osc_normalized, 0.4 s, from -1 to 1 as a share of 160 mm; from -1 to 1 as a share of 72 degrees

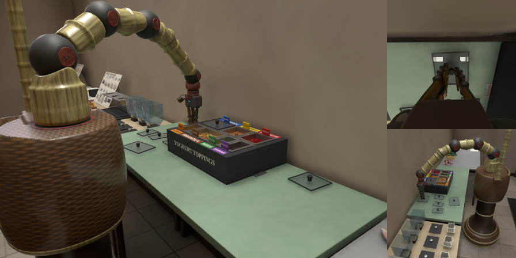R 729 321 33, 0 0 -100, 3 -100 0, 15. Base. Camera -120 -944 491, 53 80 -29, 83 -56 -3

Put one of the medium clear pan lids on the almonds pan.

[0.000, -0.022, 0.147, 0.000, 0.000, 0.000, 1.00, 0.000, 0.000, 0.000]
